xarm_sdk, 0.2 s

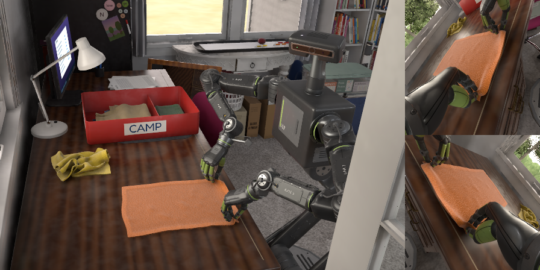R 351 -93 25, 3 2 -100, 88 48 3, 4, tips 19 40 123, 21 60 125, 4 58 125, -13 56 122, -28 58 109. L 356 153 24, 2 -3 -100, -74 67 -4, 2, tips 15 -41 123, 21 -58 126, 4 -58 125, -13 -54 122, -28 -56 109. Base. Camera 849 1267 956, -27 -85 -45, -96 28 5
right.set_servo_cartesian([351.5, -93.4, 25.0, 178.0, -0.2, 118.5])
right.set_gripper_position(32)
right.move_thumb(18.9, 40.1, 122.7)
right.move_index(21.3, 59.6, 125.2)
right.move_middle(4.3, 57.9, 124.5)
right.move_ring(-12.7, 55.9, 121.5)
right.move_little(-28.1, 58.3, 109.5)
left.set_servo_cartesian([355.6, 152.7, 23.9, -177.9, -0.3, -132.4])
left.set_gripper_position(14)
left.move_thumb(15.2, -41.2, 122.9)
left.move_index(20.9, -58.0, 125.6)
left.move_middle(3.8, -57.6, 125.0)
left.move_ring(-12.9, -54.4, 121.7)
left.move_little(-27.7, -56.3, 109.5)
base.move(0.0, 0.0, 0.0)

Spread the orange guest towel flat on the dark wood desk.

right.set_servo_cartesian([352.4, -94.0, 22.1, 178.0, -0.2, 118.5])
right.set_gripper_position(219)
right.move_thumb(15.1, 22.7, 124.2)
right.move_index(21.3, 70.4, 125.2)
right.move_middle(4.3, 70.4, 125.1)
right.move_ring(-12.7, 68.5, 121.6)
right.move_little(-27.6, 69.7, 109.5)
left.set_servo_cartesian([356.4, 153.2, 21.0, -177.9, -0.3, -132.4])
left.set_gripper_position(193)
left.move_thumb(15.2, -23.8, 124.4)
left.move_index(20.9, -69.3, 125.6)
left.move_middle(3.8, -68.0, 125.5)
left.move_ring(-13.0, -65.8, 122.2)
left.move_little(-27.8, -68.5, 109.5)
base.move(-0.1, 0.0, 0.0)
